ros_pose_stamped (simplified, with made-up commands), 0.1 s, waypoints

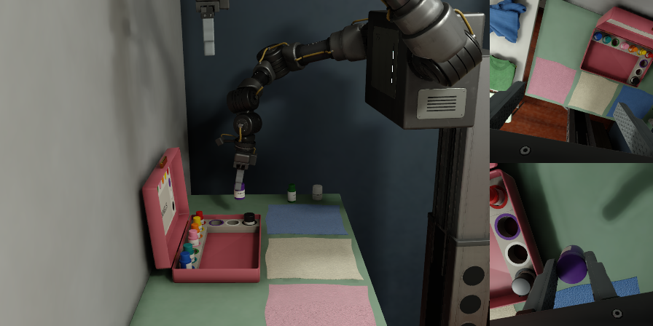R 515 -284 119, 17 -2 -99, -14 -99 -1, 34. L 587 237 617, 0 0 -100, 0 -100 0, 110. Camera 575 1427 723, -5 -95 -30, -100 6 -2
right_pose: {position: {x: 0.5153, y: -0.2840, z: 0.1191}, orientation: {x: 0.994, y: -0.069, z: 0.085, w: 0.003}}
right_gripper: {position: 0.0337}
left_pose: {position: {x: 0.5873, y: 0.2368, z: 0.6167}, orientation: {x: -1.000, y: 0.000, z: 0.000, w: 0.000}}
left_gripper: {position: 0.1100}

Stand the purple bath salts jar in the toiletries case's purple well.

right_pose: {position: {x: 0.5777, y: -0.2092, z: 0.1174}, orientation: {x: 0.996, y: 0.006, z: 0.085, w: -0.001}}
right_gripper: {position: 0.0309}
left_pose: {position: {x: 0.5876, y: 0.2365, z: 0.6171}, orientation: {x: -1.000, y: 0.000, z: 0.000, w: 0.000}}
